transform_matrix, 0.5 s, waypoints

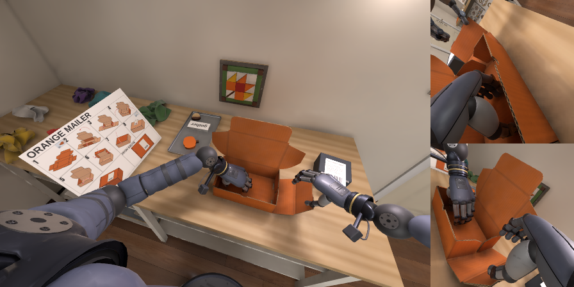R 489 -140 127, 19 37 -91, 61 67 41, 60, tips 15 9 124, 21 84 125, 4 84 125, -12 85 122, -27 86 109. L 485 83 18, 23 0 -97, -6 100 -2, 60, tips 14 -8 124, 20 -84 125, 4 -82 125, -12 -85 122, -28 -87 109. Base. Camera 120 29 664, 64 25 -73, 37 -93 0
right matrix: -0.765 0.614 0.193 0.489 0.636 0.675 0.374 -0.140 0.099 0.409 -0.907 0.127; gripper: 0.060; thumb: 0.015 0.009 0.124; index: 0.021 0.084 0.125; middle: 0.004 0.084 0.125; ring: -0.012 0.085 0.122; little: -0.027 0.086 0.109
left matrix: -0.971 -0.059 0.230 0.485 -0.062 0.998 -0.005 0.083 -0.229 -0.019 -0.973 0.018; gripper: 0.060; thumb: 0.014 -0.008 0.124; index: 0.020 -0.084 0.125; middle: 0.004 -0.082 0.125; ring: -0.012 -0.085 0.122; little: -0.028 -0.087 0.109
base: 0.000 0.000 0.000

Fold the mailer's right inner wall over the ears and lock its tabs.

right matrix: -0.848 0.478 0.230 0.497 0.531 0.763 0.369 -0.165 0.001 0.435 -0.900 0.124; thumb: 0.015 0.010 0.124; index: 0.022 0.084 0.126; middle: 0.004 0.085 0.126; little: -0.027 0.087 0.109
left matrix: -0.974 -0.056 0.220 0.486 -0.058 0.998 -0.005 0.085 -0.219 -0.018 -0.975 0.004; gripper: 0.057; thumb: 0.015 -0.011 0.124; index: 0.021 -0.083 0.125; middle: 0.004 -0.083 0.125; little: -0.028 -0.086 0.109
